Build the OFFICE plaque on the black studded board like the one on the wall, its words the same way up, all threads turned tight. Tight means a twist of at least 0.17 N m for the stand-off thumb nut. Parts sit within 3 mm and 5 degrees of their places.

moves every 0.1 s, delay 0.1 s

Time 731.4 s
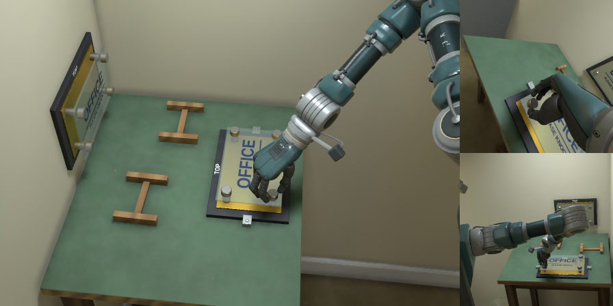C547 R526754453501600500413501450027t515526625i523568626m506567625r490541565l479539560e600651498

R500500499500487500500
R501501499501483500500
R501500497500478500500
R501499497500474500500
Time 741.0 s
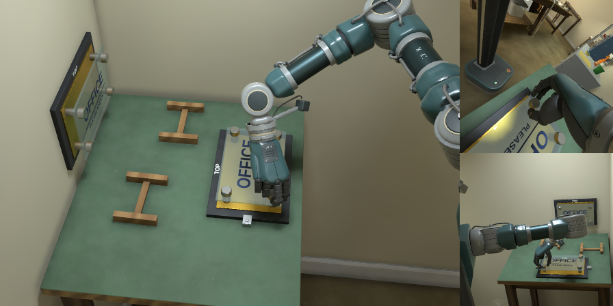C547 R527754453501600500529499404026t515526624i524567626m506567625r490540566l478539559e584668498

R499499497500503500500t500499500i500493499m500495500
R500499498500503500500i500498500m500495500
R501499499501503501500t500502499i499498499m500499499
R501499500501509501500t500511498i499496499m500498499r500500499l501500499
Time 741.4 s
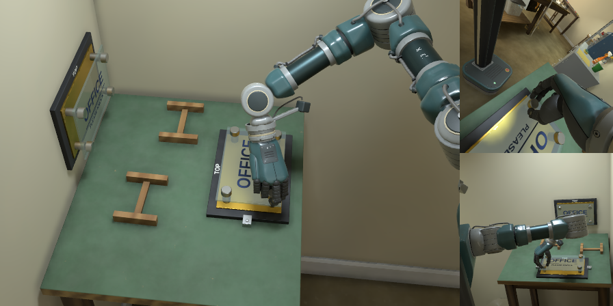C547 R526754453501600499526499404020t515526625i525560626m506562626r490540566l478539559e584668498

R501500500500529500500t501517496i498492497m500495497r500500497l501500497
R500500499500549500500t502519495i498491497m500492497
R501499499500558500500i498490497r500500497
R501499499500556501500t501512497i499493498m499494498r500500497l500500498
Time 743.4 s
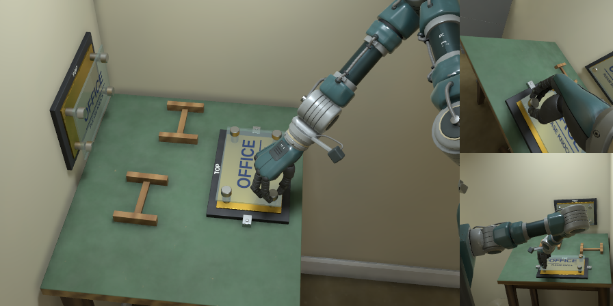C547 R526754452501600498409500460017t515530624i525560626m506563625r490543556l478542551e601653498

R503500500500527500500
R503500500500533499500t502516495
R501499500501545499500
R500499501501556500500
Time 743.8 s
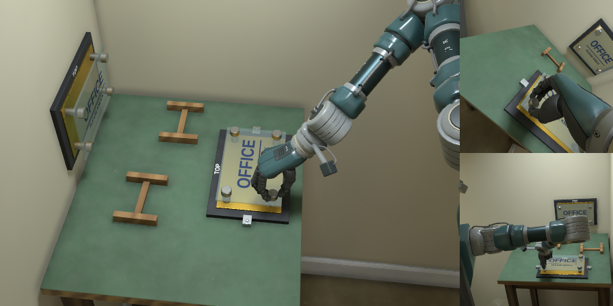C547 R526754453501600498400501498016t515531624i525561626m506563625r490543556l478542551e605661499

R500499501501562500500
R500499500501563500500
R501499499501563499500
R501499499500563499500
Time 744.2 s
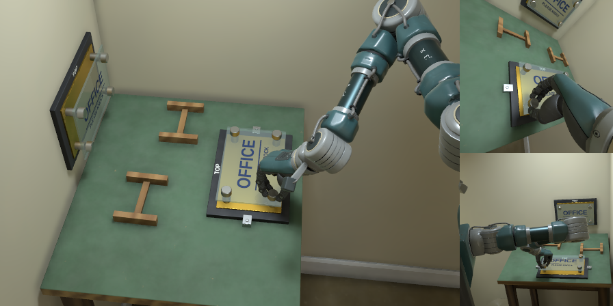C547 R526754453499600498430501571017t515529624i525560626m506561625r490543556l478542551e586670498

R502499499500563499500
R502499498500554499500
R502499498501531499500
R502499498500511499500
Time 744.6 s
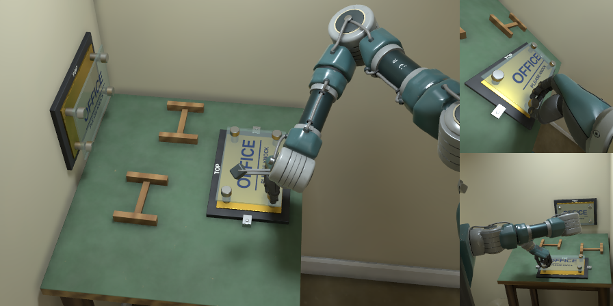C547 R526754453499600499506501600016t515529624i525560625m506562625r490543556l478542551e565675492

Rt503515496m500492497
Rt503513497i498492498m500494498
R502499498500499500500t501508498i499495498m500496498
R502498499500497500500t500501500i500499500m500499500
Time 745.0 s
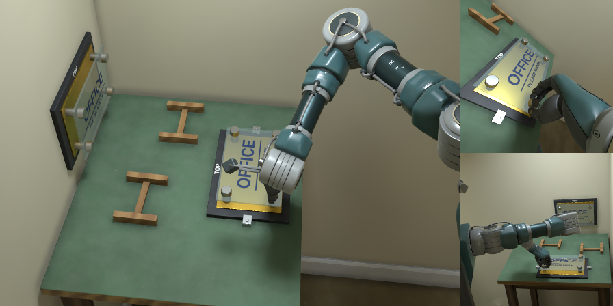C547 R526754453500600500516500599017t515529624i525560626m506562625r490543556l478542551e563675491

R502499499500488500500t499499500i500500499m500500499
R501499499500469500500t499498500i499501500m500501500
R501499499500452500500t499498500i499501500m500502500
R501499499500445500500t500497500i500502500m500502500
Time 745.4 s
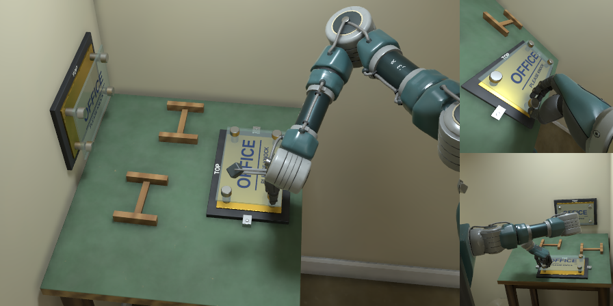C547 R526754453500600500496500600020t515528624i525562626m505564625r490543556l478542551e566675492

R501499499500444501500i500502500m500503500
R501500499500443501500t500499500i500502499e561483515
R501499499500443501500t500501500r500500501l500500501
R501499500500444500500i500503500r500498504l500499504e561481507
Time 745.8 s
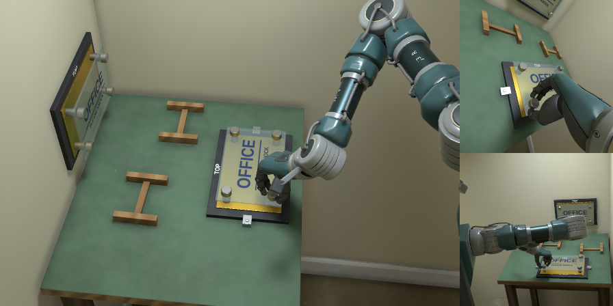C547 R526754453500600499427501568025t515525624i525565626m505567625r490543556l478542551e586670498

R501499500500445500500i499503500m501500500r500499503l501497504
R501500499499449501500i499502500r500498506l500499504
R501500500499454500500l500500502
R499499500499466501500r500500504l500500502
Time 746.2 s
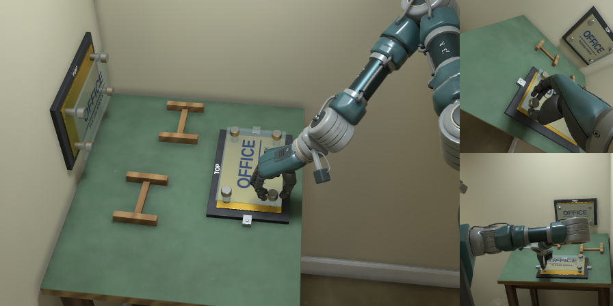C547 R526754452501600500400501498026t515526625i524568625m506567626r490541560l478539555e604662499

R498498500499480501500r500500502
R500499499499488501500r500500502l501500502
R501499499499491500500r500500502
R501500500500491500500r500500502l501500502
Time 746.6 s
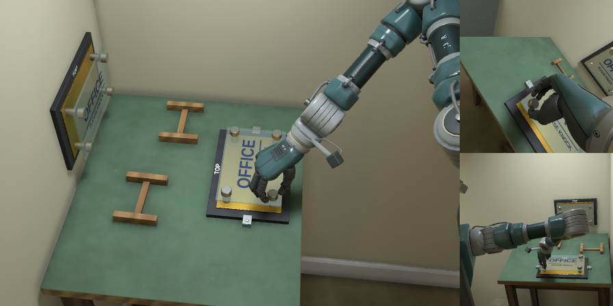C547 R526754452501600499407500463026t515526625i524568625m506567626r490540564l478540557e602655499

R501500499500491500500e491491498
R501500499500490500500
R500500499500490500500l500499501e487488497
R501501498500490500500
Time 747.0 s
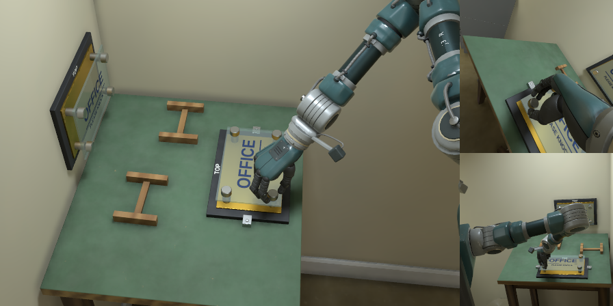C547 R526754453501600499413500452026t515526625i524568625m506567626r490540566l479540559e599650498

R500500498501491501500
R501501500501492500500
R501500499500489500500
R502500497499482500500
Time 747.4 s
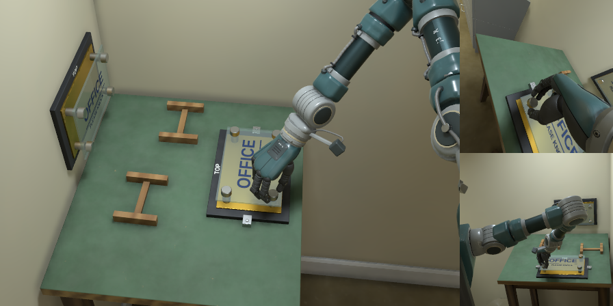C547 R526754453501600500419501441026t515526625i524568625m506567626r490540566l478539560e595647497

R502500496500477500500
R501500497500474500500
R501500497500472500500
R501499498500463500500
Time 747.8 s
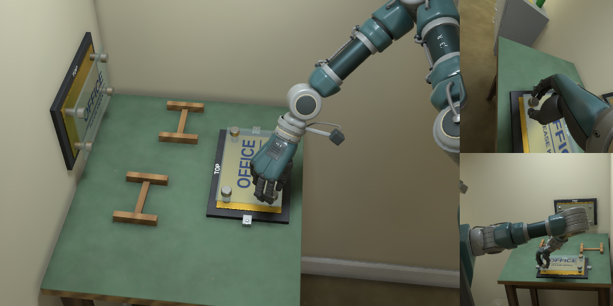C547 R527754453501600499440500420026t515526625i524568625m506567626r490540566l478539560e598656499

R501499499500452500500
R500499500500446500500
R500500499500446500500
R501500500500463500500
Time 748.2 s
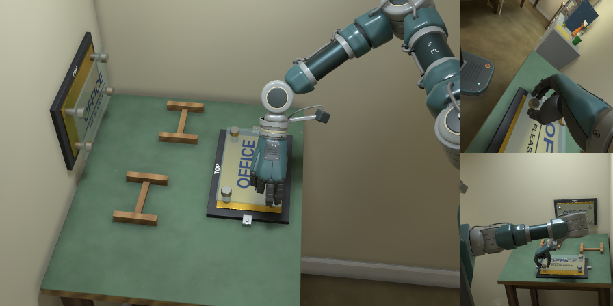C547 R527754453501600499497499400026t515526625i524568625m506567626r490540566l478539560e590664499

hold
R503499500501497500500
hold
hold
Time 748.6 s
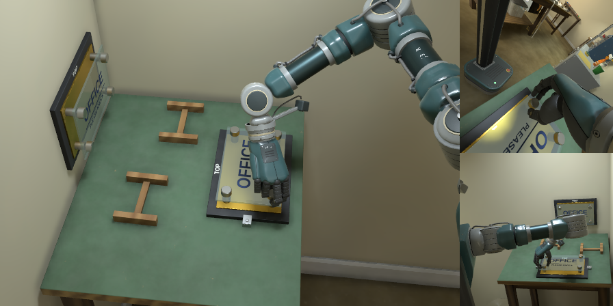C547 R527754453501600499530499404026t515526625i524568625m506567626r490540566l478539560e584668498

hold
hold
R500500499
hold
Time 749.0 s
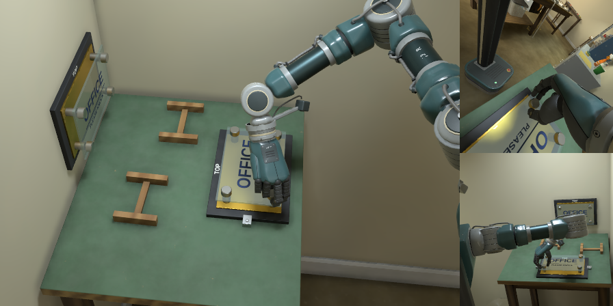C547 R527754453501600500530499404026t515526625i524568625m506567626r490540566l478539560e584668498

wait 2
R501500498500501500500t500506500i500495500m500494500
R500499497500502500500
R500499498500503500500i500495500m500494500
R500499498500503500500t500500499i500495500m500499499
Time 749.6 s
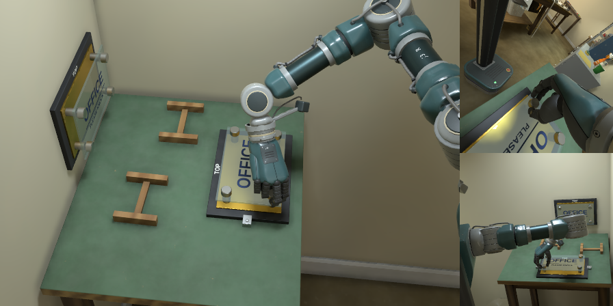C547 R526754453501600500528499404021t515528625i524564625m507563626r490540566l478539560e583668498

R501499498500503500500t500503499i500499500m500498499
R501499499500507500500t501510498i499497499m500495498r500500499l501501499
R501499499500527500500t501518495i499495498m499493497r500500497l501500497
R501500499501548500500t502521493i499492497m499491496
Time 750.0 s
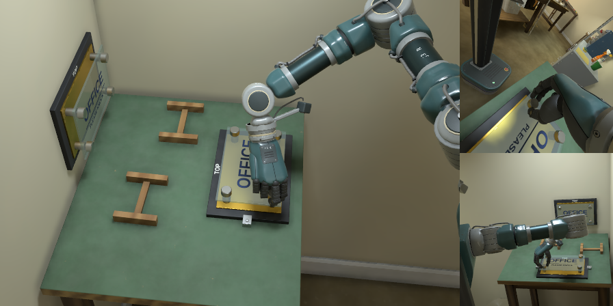C547 R526754453501600500523499403019t515528625i524562626m507562625r490540566l479539559e584667498

R502499499501558501500t502520494m499492497r500500497l501500497
R502499499500557501500r500500497l501501497
R501498498499542501500
R501498498499524500500r500500497l500500498
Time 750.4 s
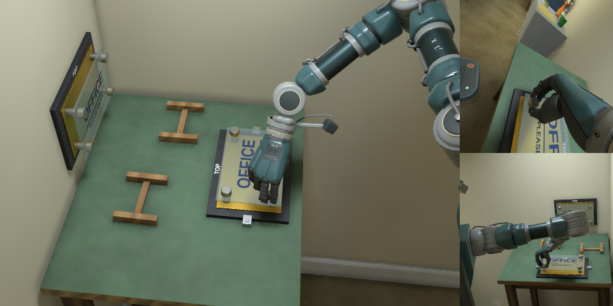C547 R526755453501600500453501412016t514530624i524562625m506561625r490540562l479539556e596658499

R500499498500513500500m500491496r500501497l500500498
R501499498500510500500
R501499498500510500500r500501497l500501498
R501499498500510500500
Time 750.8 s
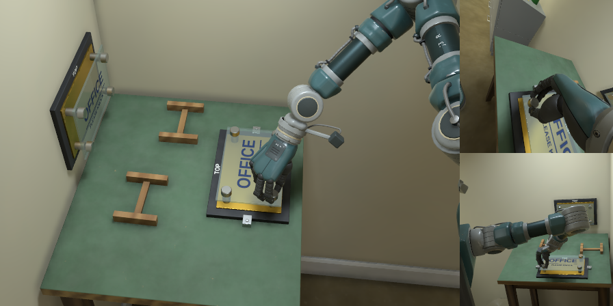C547 R526755453501600499431500428016t514530624i524562625m506561625r490541559l479540553e598653498

R501499498501510500500
R501499499501510500500i498492497r500501499l500501499
R500498498500510500500e490487496
R502498497500509500500e497495498
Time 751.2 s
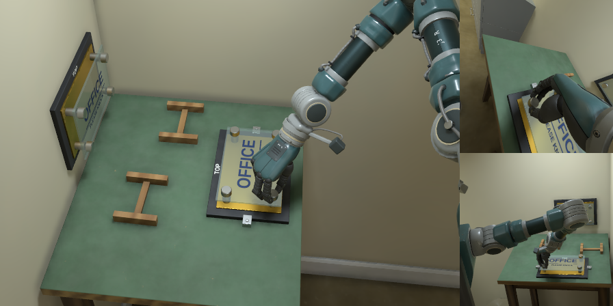C547 R526755453501600499421500438016t514531624i524562625m506561625r490541557l478541551e595648497

R502499497500509500500i498491497r499501499
R502499497500510500500
R502499497500512500500
R502499498500517500500e517517504
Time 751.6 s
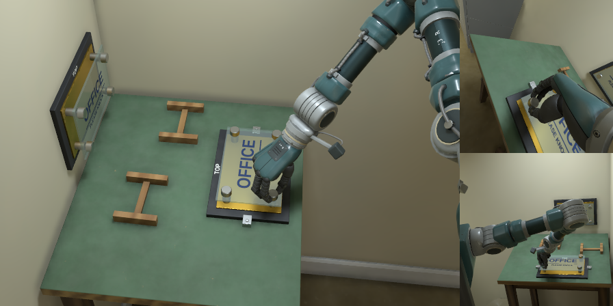C547 R526755453501600499414501449016t515531624i524563625m506561625r490542556l478541551e597650498

R502500498500522500500
R502500498500525500500e512515503
R502500498500526500500
R502500499500529500500
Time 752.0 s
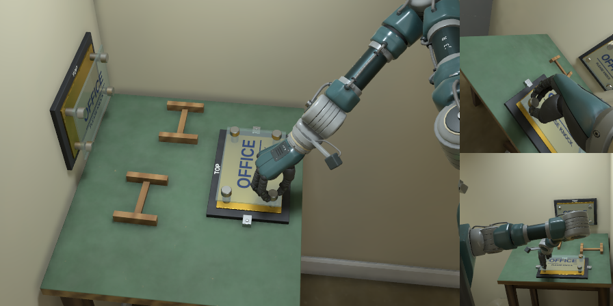C547 R526755453501600499403501475016t514531624i523563625m506562625r490543556l478541551e604657499

R501499500500541500500
R500499500501553500500
R499499500501560500500
R499499500500563500500
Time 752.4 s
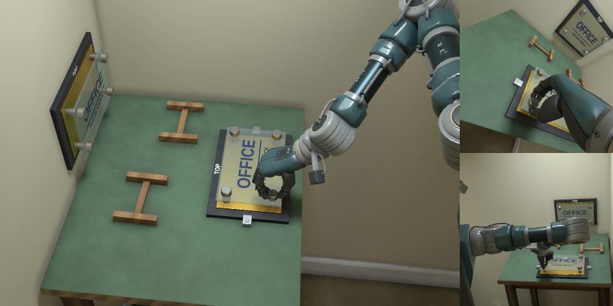C547 R526754453500600498404500529016t515531624i523563625m506561625r490543556l478541551e600665500

R500499499500564499500
R500499499501563499500
R500499499501563499500
R501499499501559499500e458507483
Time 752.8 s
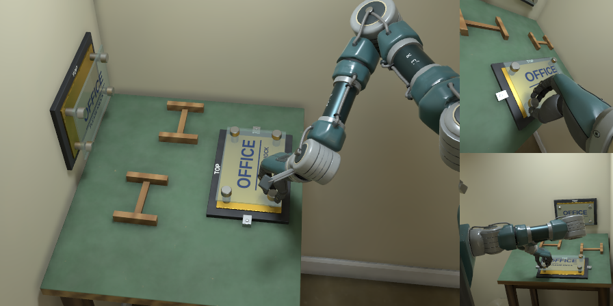C547 R526754453499600498461501592016t514530625i523562625m506561625r490543556l478541551e575673496

R501499498500539498500
Rt506519494m500492497r500501500
R501499499500503499500
hold
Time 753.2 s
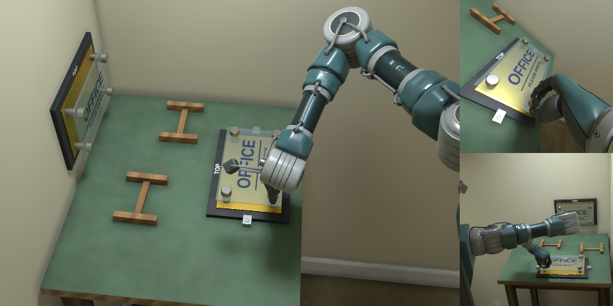C547 R526754453499600499515501599016t513530624i523562625m506562625r490543556l478541551e563675491

R501499499
Rt504514496i499493498m500494497
R501499499500498499500t501505499i500498499m500498499
R500499500500493499500t500499500i500501500m500501500
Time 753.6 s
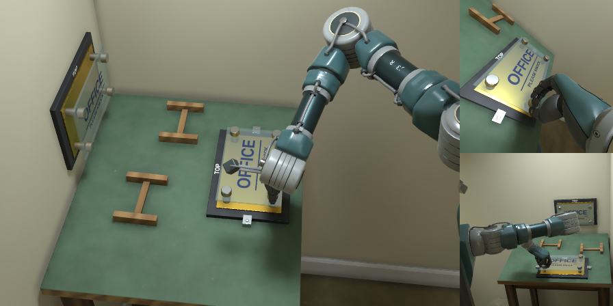C547 R526754453499600500515500599017t514530625i523562625m506562626r490543556l478541551e563675491

R500499500500475500500t500499500i500501500m500501500
R501499500500456500500t500498500i500502500m500502500
R503500499500446500500t501498500i500503500m500502500
R502500499500444500500t500497500i500503500m500503500
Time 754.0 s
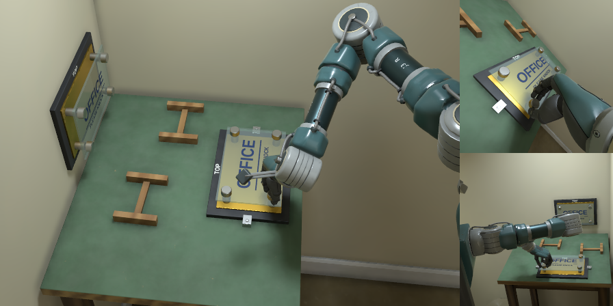C547 R525754453500600499483500599022t514528625i524564625m506564626r490543556l478541551e569674493

R502500499500443500500i500501500
R501499499500443500500m500502500
R502500499500443500500m500502500r500499502l500499501e561480508
R502500499500444501500
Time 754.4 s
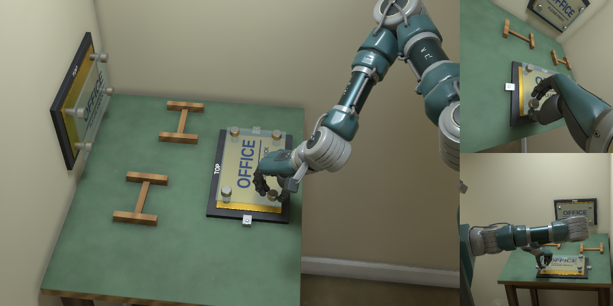C547 R526754453501600499413501549027t514525625i524566625m506567626r490543556l478541551e590668499

R502500499500447501500t501501499r500498503l500499503
R502500500499451500500i500501500r500498503l500500503
R500499500499462500500t501501500m500499500r500498503l501499502
R498499500499476501500r500499503l501500502
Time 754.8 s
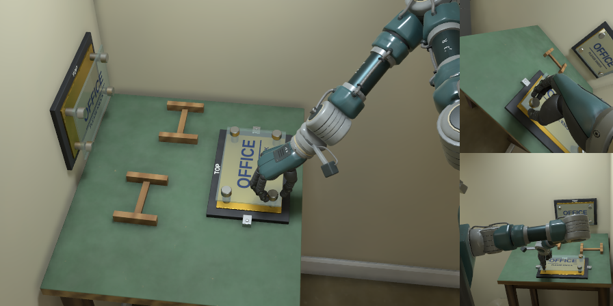C547 R527754452501600500402501480026t515526624i524566625m506568626r490541560l478540554e604660499

R499500500500486501500l500500503
R500500500500490500500r500500502l500500503
R501500499500491500500r500500502e494492499
R501500499499491500500r500500502l501500502
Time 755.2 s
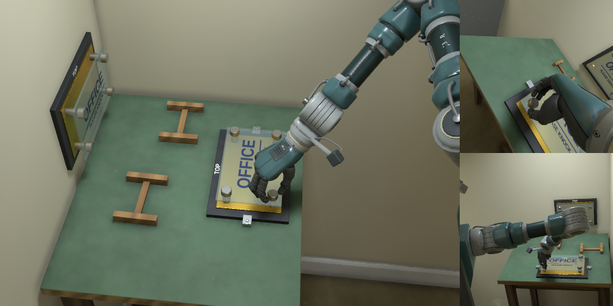C547 R526754453501600500408501460026t515526625i524567625m506567626r490540563l478540557e601654498

R501499499500491500500r500500502e489490497
R501500499500491500500r500500502e488488497
R501500497500490500500l500499501e485487496
R501500499500490500500
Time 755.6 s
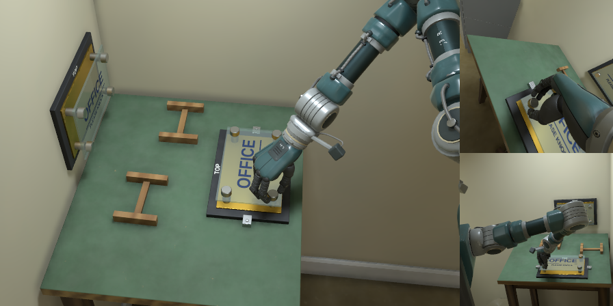C547 R526754453501600499414500448026t515526625i524567625m506567626r490540565l479540559e598650498

R500500500501491500500
R501501499501491501500
R502501497500485500500
R502500496499478500500
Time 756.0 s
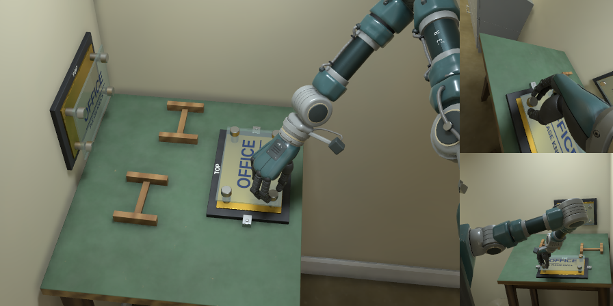C547 R526755454501600500422500437026t515526625i524567625m506567626r490540566l478539559e595648497

R501500496499474500500
R501500497500473500500
R501500498500466500500
R501500499500455500500
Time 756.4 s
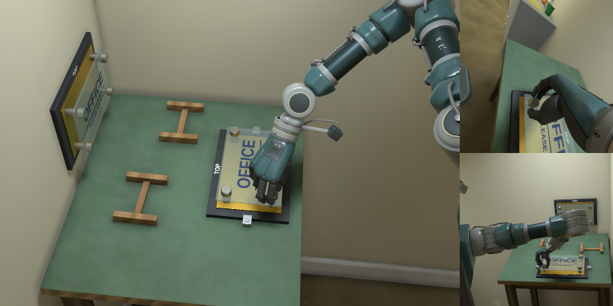C547 R527755453501600499450500414026t515526625i524567625m506567626r490540566l478539559e598657499

R500500500500447500500m500501500
R500500500500444500500
R500500499500457500500
R501499499500479500500
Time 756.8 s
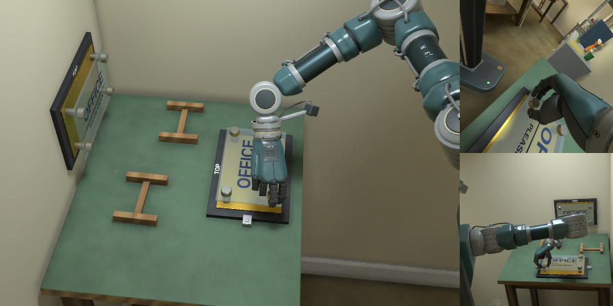C547 R527755453501600499520499402026t515526625i524567625m506568626r490540566l478539559e587666499

hold
hold
R501500500501500500500
hold
